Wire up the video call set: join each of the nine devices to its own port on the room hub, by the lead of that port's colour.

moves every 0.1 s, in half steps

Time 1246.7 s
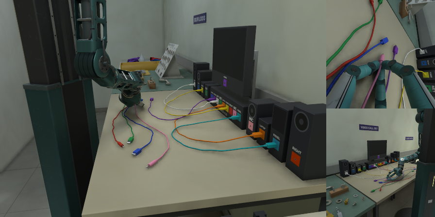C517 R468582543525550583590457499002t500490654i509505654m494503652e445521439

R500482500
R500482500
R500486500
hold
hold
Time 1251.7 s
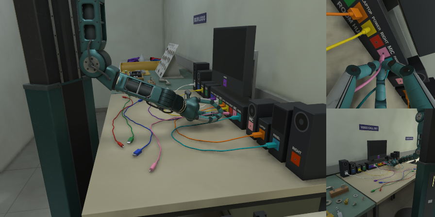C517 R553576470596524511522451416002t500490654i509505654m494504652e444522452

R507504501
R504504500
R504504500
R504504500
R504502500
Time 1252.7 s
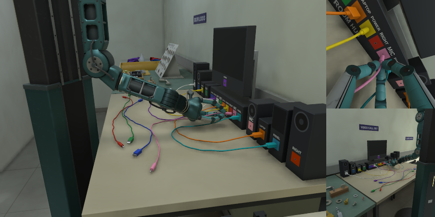C517 R555577470596524511522451416002t500490654i509505654m494504652e446522452

R503504501
R505506502
R508508503
R510506502
R509504500
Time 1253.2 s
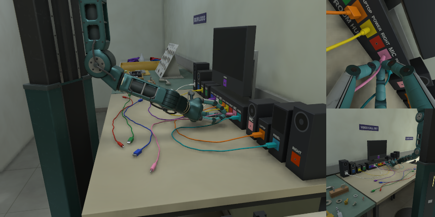C517 R556578471596524511522451416002t500490654i509505654m494504652e448522452

R511504499t500504497
R512504501t500506496
R514502502t500508495
Rt500510495
Rt500512495
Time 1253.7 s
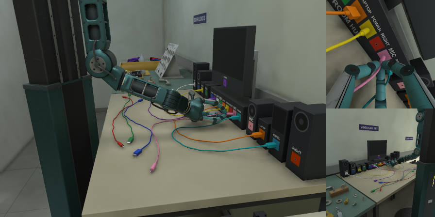C517 R557578471596524511522451416002t500490653i509505653m494504652e449522452

Rt500513495
hold
hold
hold
hold
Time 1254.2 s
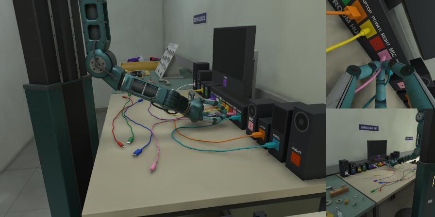C517 R557578471596524511522451416001t500491653i510505654m494504652e449522452

R515502499t500501498
R517502498
R519502497t500503497
R521504498t500506497
R522504500t500509496
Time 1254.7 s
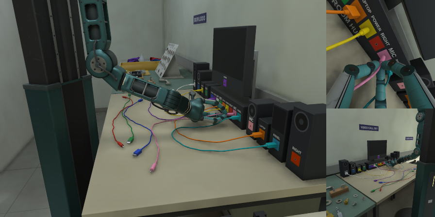C517 R557578471596524511522451416002t500489653i509505653m494504652e450522451

R525504501t500511496
R528504502
R530502501
Rt500503499
R530502501t500504499
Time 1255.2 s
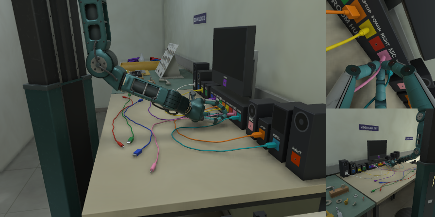C517 R558578471596524511522451416002t500489654i509505652m494504652e450522451

Rt500505498
Rt500509496
Rt500512494m503498498
Rt500514492i497498499m505497497
hold
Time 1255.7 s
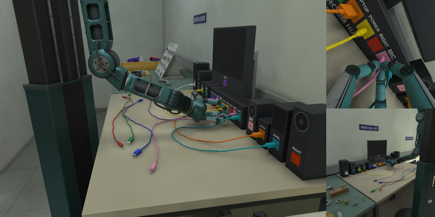C517 R560577471596524511522451416002t500489654i507504652m493504652e452522451

hold
R516504501
R519504502t500504499m503498499
R521504501t500506498m504498498
R521504503t500508497i498499500m506497497
Rt500511494m508496495
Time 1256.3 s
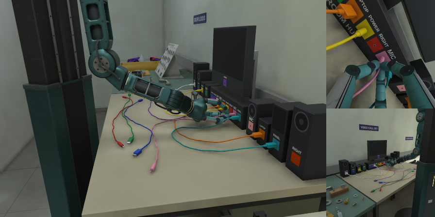C517 R560577471596524511522451416002t500489654i507504651m493504652e452522451

Rt500514493m509495494
Rt500516491m510494493
hold
R519504502
R512504501
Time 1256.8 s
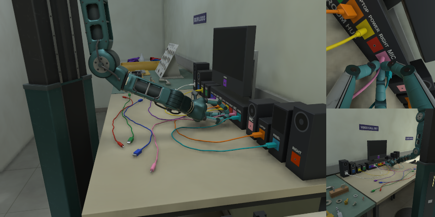C517 R560577471596524511522451416001t500490653i507504651m493504652e452522451

R504504500
R499504498
R495504498
Rt500503499m502499500
Rt500505498m503498499
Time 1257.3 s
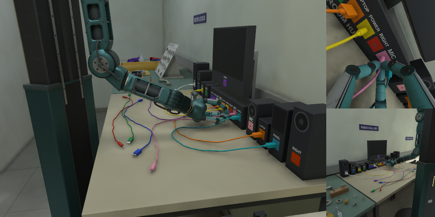C517 R560578471596524511522451416002t500489654i508505652m493504652e451522451

Rt500506497m505497498
Rt500509495i498499499m507496496
Rt500497499i504502500m495503500
Rt500490499i510506500m489506500
Rt500486498i514508499m484509500
Rt500490500i509505500m485509500
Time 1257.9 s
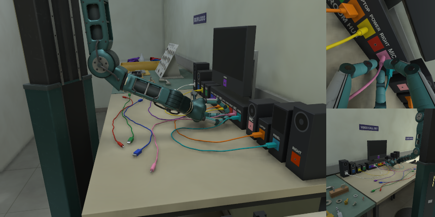C517 R559578471596524511522451416021t500480652i516509652m485509652e450522451

Rt500497500i503502500m489506500
Rm493504500
Rm497502500
Rm499500500
Rm501499500
Rm503498501
Rm503498501
